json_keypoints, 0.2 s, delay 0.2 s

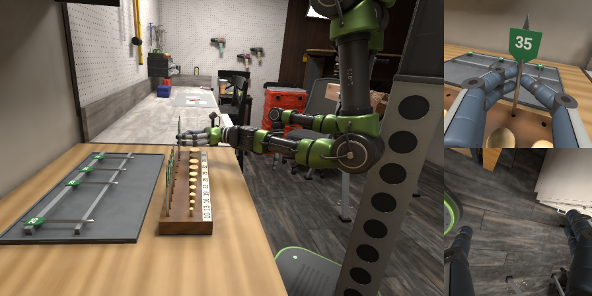R 416 -230 691, 37 -5 -93, 84 -41 36, 126, tips 0 -75 146, 12 74 147, -12 74 147. L 490 332 910, 57 82 -5, 82 -57 0, 2, tips 0 11 145, 12 -8 146, -12 -9 146. Base. Camera -89 927 1177, 53 -78 -34, -81 -58 6
{"right": {"points": [371.4, -224.3, 802.3, 354.7, -200.2, 664.9, 477.4, -259.7, 717.3], "thumb": [0.0, -74.9, 145.6], "index": [11.5, 73.7, 146.7], "middle": [-11.5, 73.7, 146.7]}, "left": {"points": [422.0, 233.0, 916.2, 499.1, 325.4, 910.0, 481.0, 337.9, 910.0], "thumb": [0.0, 10.6, 144.9], "index": [11.5, -8.1, 146.3], "middle": [-11.5, -8.9, 146.3]}, "base": [0.0, 0.0, 0.000]}

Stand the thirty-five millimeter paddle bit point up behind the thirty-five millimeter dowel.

{"right": {"points": [371.2, -224.2, 802.4, 354.6, -200.0, 665.0, 477.3, -259.6, 717.4], "index": [11.5, 73.6, 146.7], "middle": [-11.5, 73.6, 146.7]}, "left": {"points": [422.3, 234.4, 914.6, 497.8, 327.9, 907.6, 481.2, 339.2, 907.3], "thumb": [0.0, 1.1, 140.9], "index": [11.5, 0.7, 142.6], "middle": [-11.5, -1.7, 143.3]}}
